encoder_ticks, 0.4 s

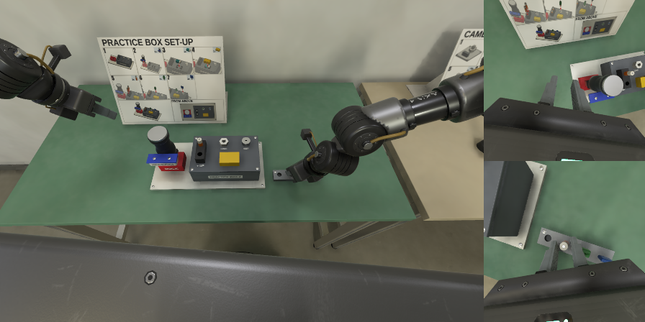R joints 93 26 -125 126 -45 -37 -38, 450 -136 44, 34 24 -91, 58 -81 0, 24. L joints 109 73 -99 127 -72 -6 -54, 482 401 229, 43 -13 -89, -30 -95 0, 27. Torso joints 760. Head 5 58. Camera 119 6 620, 52 4 -85, 8 -100 0
3105,2347,628,3480,1535,1629,1613,24,3288,2879,918,3493,1227,1975,1436,27,760,2100,2712

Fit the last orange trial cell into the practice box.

3113,2346,630,3485,1529,1634,1622,0,3287,2879,918,3493,1227,1975,1436,27,760,2100,2712
